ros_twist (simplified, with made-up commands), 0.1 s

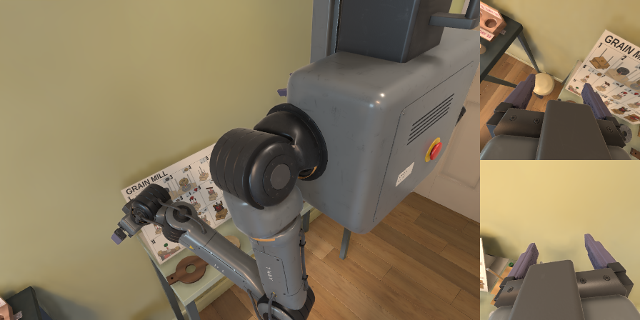R 566 -384 422, 93 12 -34, 23 -92 31, 94. L 441 384 286, 63 22 -74, 32 -95 0, 94. Base. Camera -228 463 908, 65 -47 -59, -63 -77 -9

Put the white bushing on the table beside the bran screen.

right_twist: {linear: {x: -0.029, y: -0.049, z: -0.043}, angular: {x: 0.12, y: -0.01, z: -0.57}}
right_gripper: {position: 0.094}
left_twist: {linear: {x: 0.000, y: 0.000, z: 0.000}, angular: {x: 0.00, y: 0.00, z: 0.00}}
left_gripper: {position: 0.094}
cmd_vel: {linear: {x: 0.000, y: 0.000}, angular: {z: 0.00}}
